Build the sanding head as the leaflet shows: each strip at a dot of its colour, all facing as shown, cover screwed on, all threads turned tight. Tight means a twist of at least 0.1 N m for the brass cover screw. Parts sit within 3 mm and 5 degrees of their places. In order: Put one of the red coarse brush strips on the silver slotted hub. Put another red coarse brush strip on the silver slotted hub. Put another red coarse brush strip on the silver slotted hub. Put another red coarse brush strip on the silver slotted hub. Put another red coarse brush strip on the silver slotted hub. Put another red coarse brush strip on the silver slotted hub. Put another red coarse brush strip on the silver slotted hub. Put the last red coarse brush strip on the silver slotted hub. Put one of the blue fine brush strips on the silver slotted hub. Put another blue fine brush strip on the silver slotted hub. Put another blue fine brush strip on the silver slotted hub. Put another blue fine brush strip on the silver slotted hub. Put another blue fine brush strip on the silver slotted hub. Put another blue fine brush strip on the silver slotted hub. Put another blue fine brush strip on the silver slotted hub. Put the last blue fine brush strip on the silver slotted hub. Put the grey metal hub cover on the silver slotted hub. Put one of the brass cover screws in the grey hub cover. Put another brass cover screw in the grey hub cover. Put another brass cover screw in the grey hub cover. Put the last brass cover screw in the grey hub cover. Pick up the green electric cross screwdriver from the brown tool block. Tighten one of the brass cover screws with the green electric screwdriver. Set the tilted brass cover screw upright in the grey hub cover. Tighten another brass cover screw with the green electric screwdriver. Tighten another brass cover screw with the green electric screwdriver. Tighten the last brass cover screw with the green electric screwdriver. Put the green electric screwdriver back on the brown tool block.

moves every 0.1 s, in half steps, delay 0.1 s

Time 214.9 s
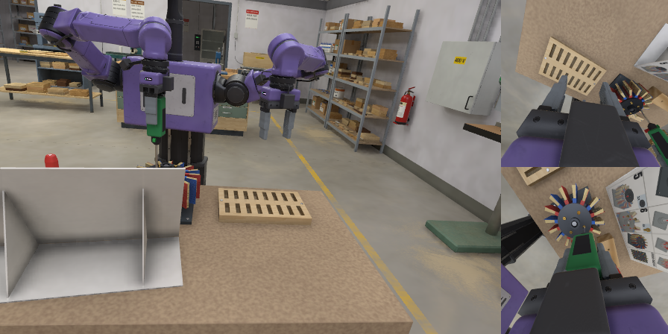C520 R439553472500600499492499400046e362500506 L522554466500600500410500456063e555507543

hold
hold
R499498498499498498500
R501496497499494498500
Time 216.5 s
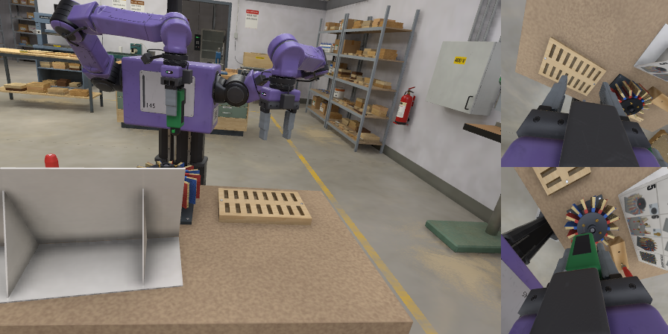C520 R449549484500600500490500400046e369494509 L522554466500600500410500456063e554507543

hold
R498502501
R499506503
R499512503
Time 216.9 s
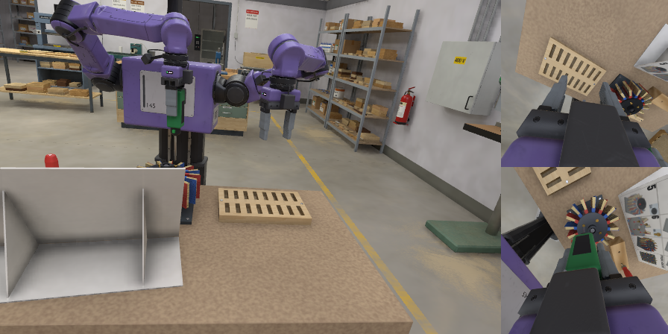C520 R449549484500600500490500400046e369494509 L522554466500600500410500456063e554507543

R499514503
R501516502
R501516502
R500516500500502500500
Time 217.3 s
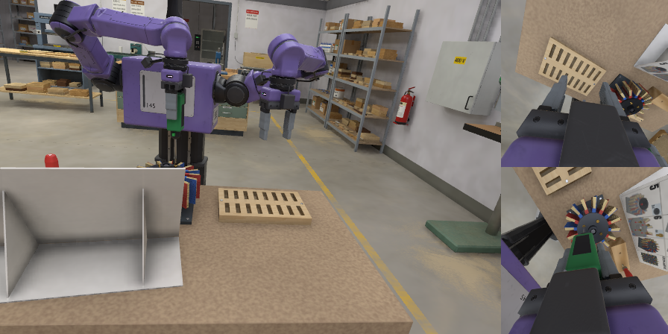C520 R450552485501600500490500400046e369495509 L522554466500600500410500456063e554507543

R498516501
hold
hold
hold
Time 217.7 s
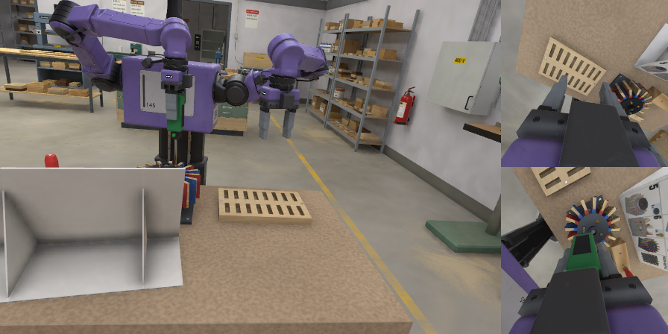C520 R449552485501600499489499401046e368495509 L522554466500600499410500456063e555507543

hold
hold
R498514501501502502500
hold
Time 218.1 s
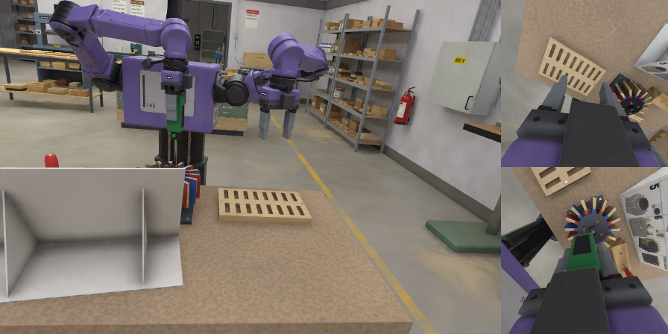C520 R449552485501600499489499401046e368495509 L522554466500600500410500456063e555507543

hold
hold
hold
R497514499
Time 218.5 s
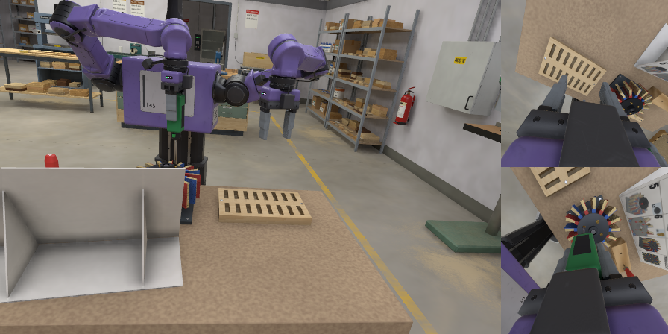C520 R450552485501600499489499401046e368495509 L522554466500600500410500456063e555507543

hold
R497514499501502502500
hold
R500514500
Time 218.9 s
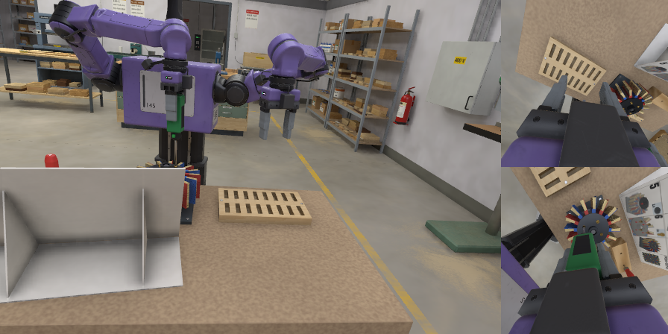C520 R449553485501600499488499401046e368495509 L522554466500600500410500456063e555507543

hold
R499514498
R497514499
R497514499
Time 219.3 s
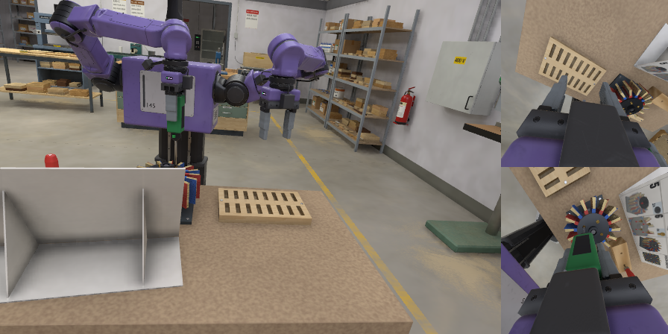C520 R450553485501600499488499401046e368495509 L522554466500600500410500456063e555507543

R497514499501502502500
R499514498
R499516498
hold
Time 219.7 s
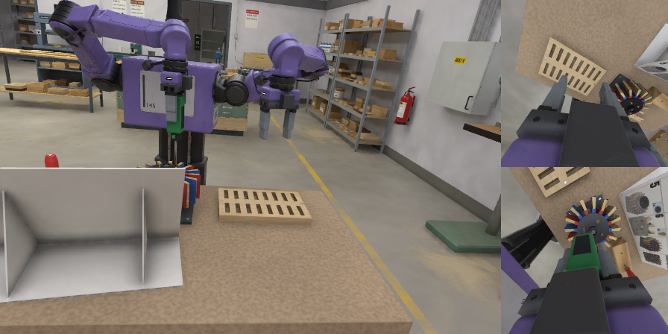C520 R449553485501600499487499401046e368495509 L522554466500600500410500456063e555507543

hold
hold
R497514499501502502500
hold
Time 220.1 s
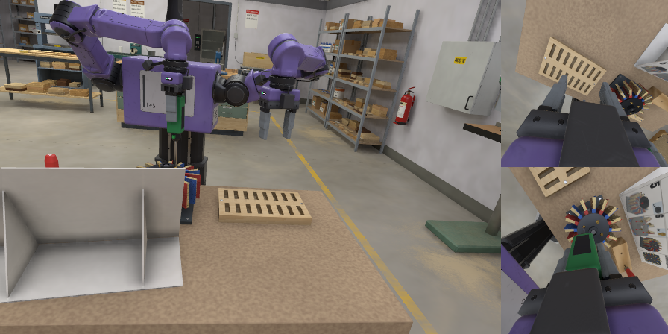C520 R450553485501600499488499401046e368495509 L522554466500600500410500456063e555507543

hold
R499498498500500500500
hold
hold
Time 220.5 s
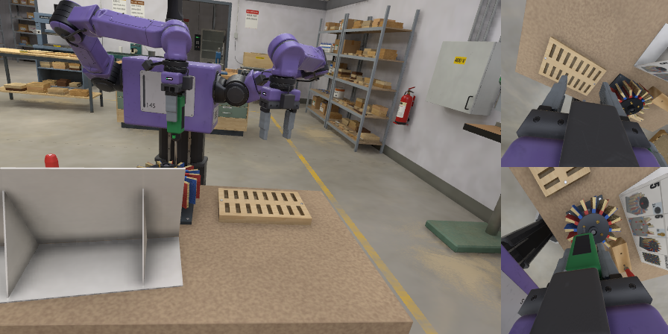C520 R450553485501600499489499401046e368495509 L522554466500600500410500456063e555507543

hold
hold
R499498498500500500500
R499496498500494500500
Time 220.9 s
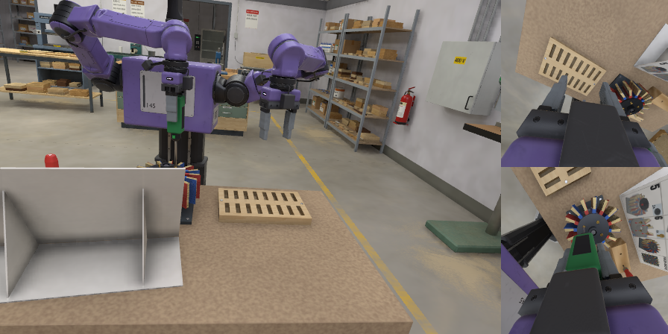C520 R450553485501600499490499401046e368495509 L522554466500600500410500456063e554507543

R500482496
R500466491
R501456473500502500500
R502460455500506500500
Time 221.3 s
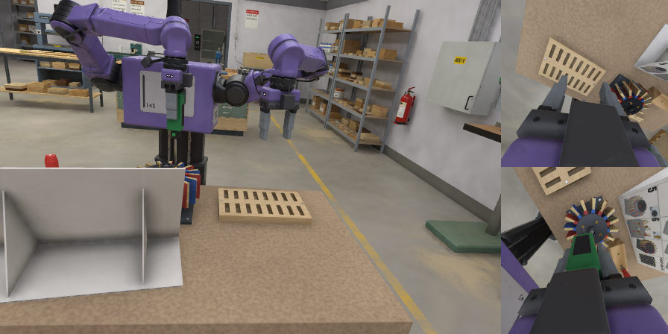C520 R450550484501600499492499400046e369494509 L522554465500600500410500456063e554507543

R501478440503508501500e524514491
R501494440
R502510455502504499500
R500516476
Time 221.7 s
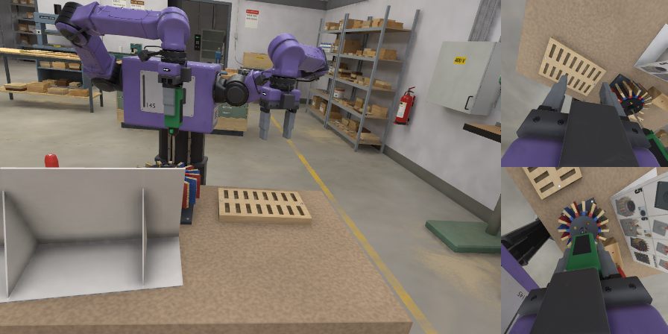C520 R450547474500600501488501401046e372495509 L522554466500600500410500456063e554507543

hold
R500504500
hold
hold
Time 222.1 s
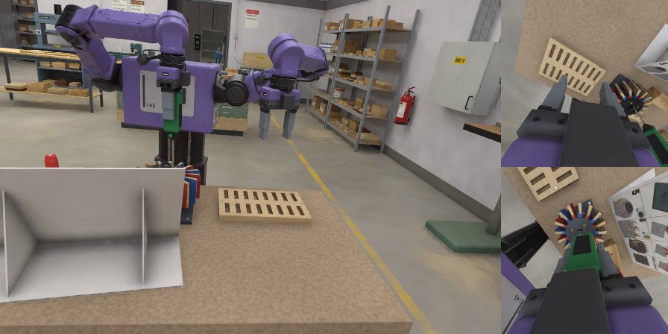C520 R450549473501600500488501401046e373497507 L522554466500600500410500456063e555507543

hold
hold
R498502501
R496506502500502500500
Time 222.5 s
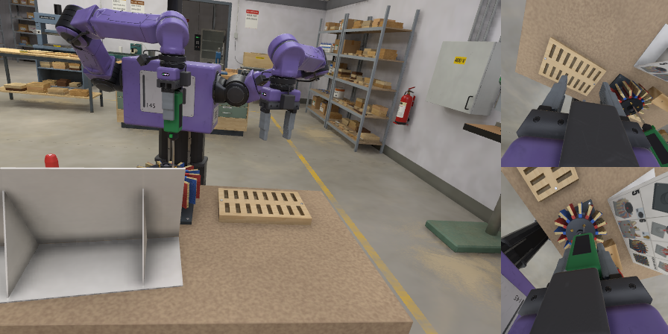C520 R450549472501600501488501401046e373497507 L522554466500600500410500456063e555507543

R496512502
R498514501
R498516501
R498516501
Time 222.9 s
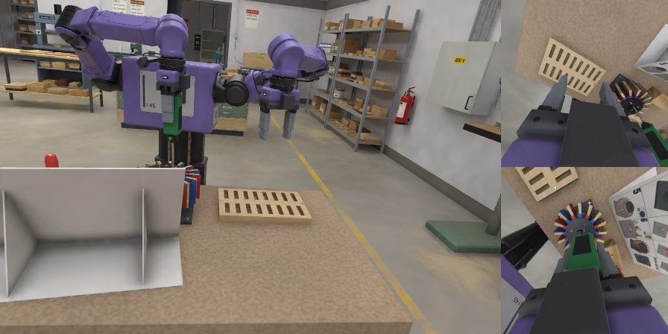C520 R450551472501600501487501401046e373498507 L522554466500600500410500456063e555507543

R498518501
hold
R499516498501502502500
hold
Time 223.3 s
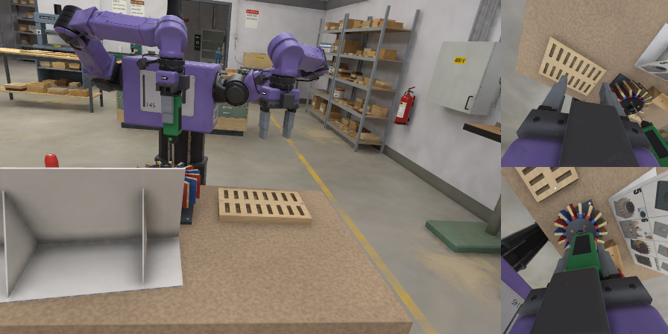C520 R450551473502600500487500401046e372498507 L522554466500600499410500456063e555507543

hold
R497516497
hold
R499516503
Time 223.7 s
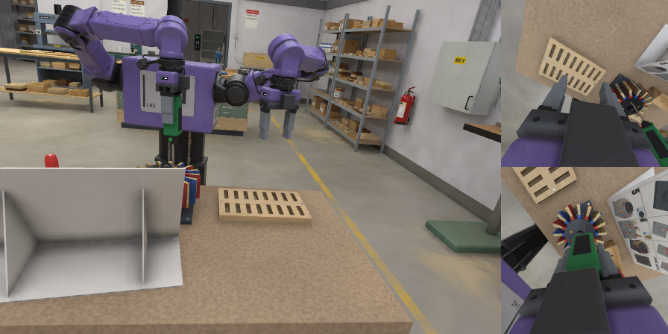C520 R450552472501600499486500401046e372498507 L522554466500600500410500456063e555507543

hold
hold
R497514497502502504500
R498514501
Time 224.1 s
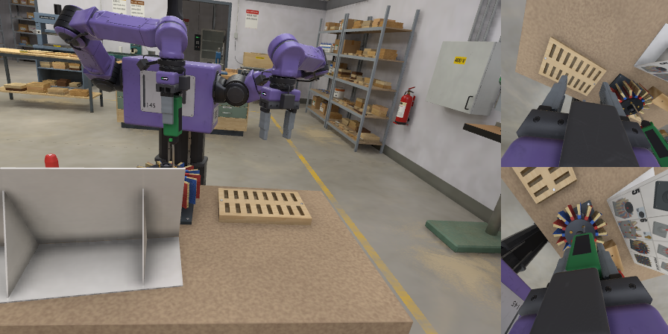C520 R450552472501600499486499401046e372498507 L522554466500600500410500456063e555507543

R500516500
hold
hold
hold
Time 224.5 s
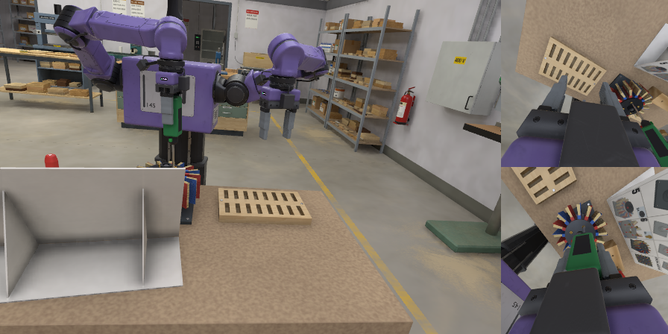C520 R450552472502600499485499401046e372498507 L522554466500600500410500456063e555507543

hold
R501514497498502501500
R497514499500502504500
R498514501
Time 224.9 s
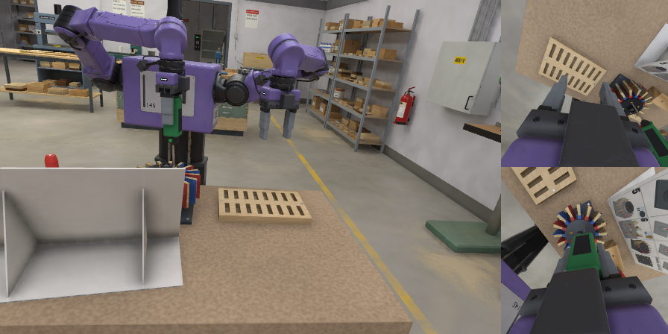C520 R450552472502600499484499401046e372498507 L522554466500600500410500456063e555507543

R501516502
hold
hold
R497514499
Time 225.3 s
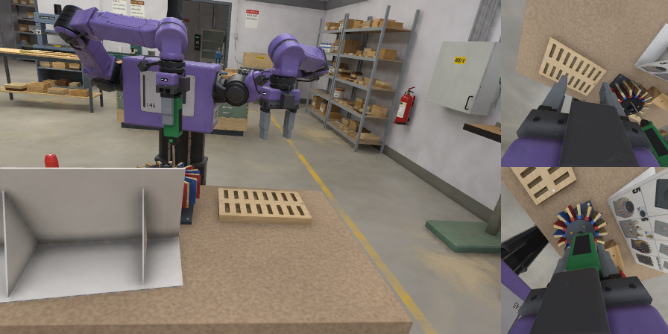C520 R450553473501600500484500401046e372498507 L522554466500600500410500456063e555507543

R499510498501502502500
R500512500
R500498500500500500500
hold
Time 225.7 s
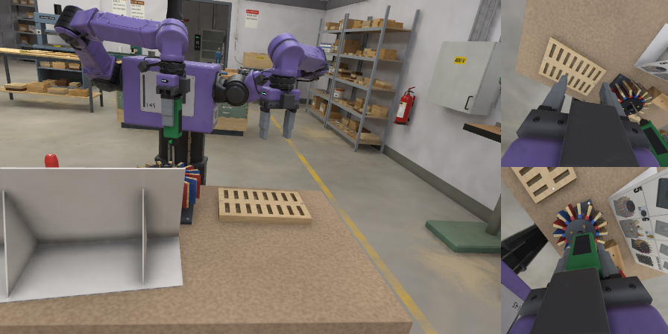C520 R450553473501600499485499401046e373498507 L522554466500600500410500456063e555507543

hold
hold
hold
R499498498499498498500
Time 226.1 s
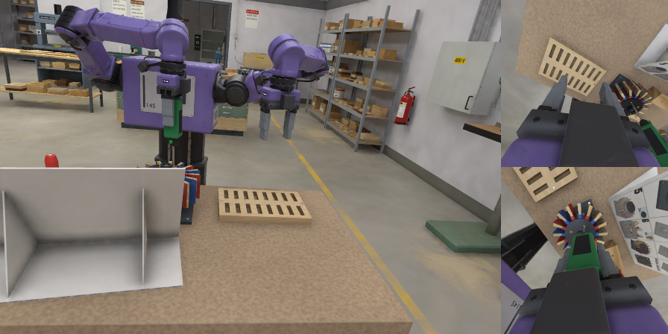C520 R450553473501600500487500401046e373498507 L522554466500600500410500456063e554507543

R497496499500494500500
R496480502500494500500
R491462509
R470452527500502500500
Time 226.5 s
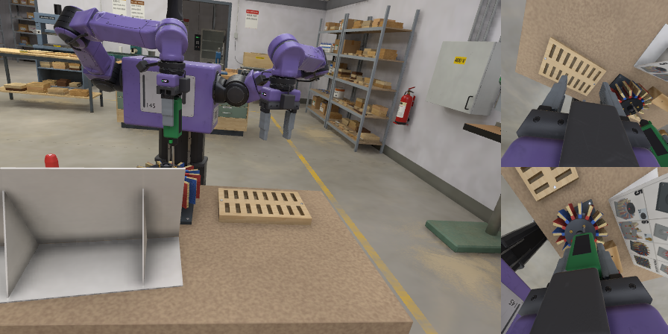C520 R450552472501600500489500401046e373498507 L522554465500600500410500456063e554507543

R449458547500504500500e442470522
R437476559500506500500
R436492558501506502500
R451510542501506502500
